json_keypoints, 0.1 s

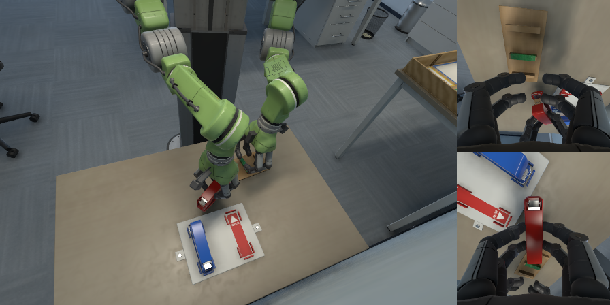R 488 -35 85, 0 0 -100, -70 -71 0, 21, tips 19 -18 146, 18 19 146, -18 19 146, -18 -18 146. L 414 68 80, 9 -21 -97, 93 36 0, 23, tips 18 19 130, 18 -19 131, -18 -19 131, -18 20 131. Base. Camera 782 -106 669, -56 17 -81, 15 98 11
{"right": {"points": [488.5, -34.4, 205.1, 502.7, -20.3, 85.0, 474.0, -49.3, 85.1], "thumb": [18.5, -17.5, 145.8], "index": [18.4, 19.3, 145.8], "middle": [-18.4, 18.9, 145.6], "ring": [-18.4, -18.0, 145.8]}, "left": {"points": [403.1, 93.3, 196.9, 433.5, 75.3, 80.2, 393.5, 60.0, 80.0], "thumb": [18.4, 19.4, 130.3], "index": [18.4, -19.4, 130.6], "middle": [-18.4, -19.4, 130.7], "ring": [-18.4, 19.7, 130.5]}, "base": [0.0, 0.0, 0.000]}

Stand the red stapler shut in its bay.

{"right": {"points": [516.5, -13.0, 211.9, 522.2, -1.5, 91.9, 510.3, -24.5, 91.9], "thumb": [18.5, 14.4, 127.8], "index": [18.4, -24.2, 117.5], "middle": [-18.4, -25.1, 117.8], "ring": [-18.4, 26.6, 117.0]}, "left": {"points": [400.1, 103.0, 204.7, 429.7, 85.3, 87.7, 389.4, 69.6, 87.9], "thumb": [18.4, 18.9, 129.7], "index": [18.4, -19.7, 130.7], "middle": [-18.4, -19.5, 130.6], "ring": [-18.4, 20.1, 131.2]}, "base": [0.1, 0.1, 0.000]}
